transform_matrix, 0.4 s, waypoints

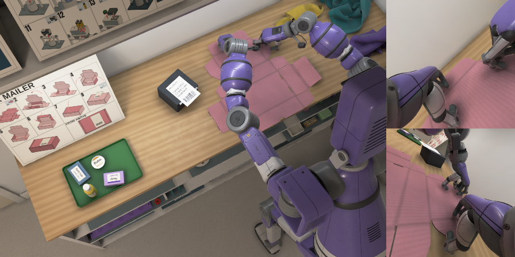R 683 -124 9, 5 7 -100, 57 82 9, 25, tips 15 21 105, 16 78 108, 6 44 74, -11 40 66. L 745 24 -1, -1 0 -100, -97 23 1, 30, tips 16 -16 107, 16 -77 107, 6 -44 74, -10 -40 67. Base. Camera 43 574 1367, 32 -18 -93, -47 -88 1
right matrix: -0.822 0.567 0.051 0.683 0.570 0.819 0.073 -0.124 -0.001 0.089 -0.996 0.009; gripper: 0.025; thumb: 0.015 0.021 0.105; index: 0.016 0.078 0.108; middle: 0.006 0.044 0.074; ring: -0.011 0.040 0.066
left matrix: -0.228 -0.974 -0.006 0.745 -0.974 0.228 0.002 0.024 -0.001 0.006 -1.000 -0.001; gripper: 0.030; thumb: 0.016 -0.016 0.107; index: 0.016 -0.077 0.107; middle: 0.006 -0.044 0.074; ring: -0.010 -0.040 0.067
base: 0.000 0.000 0.000

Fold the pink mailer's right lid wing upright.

right matrix: -0.822 0.568 0.046 0.686 0.570 0.819 0.069 -0.125 0.001 0.083 -0.997 -0.004; gripper: 0.029; thumb: 0.016 0.016 0.107
left matrix: -0.225 -0.974 -0.022 0.744 -0.974 0.225 0.009 0.025 -0.004 0.023 -1.000 -0.016; gripper: 0.032; thumb: 0.019 -0.013 0.107; index: 0.015 -0.079 0.109
base: 0.000 0.000 -0.001
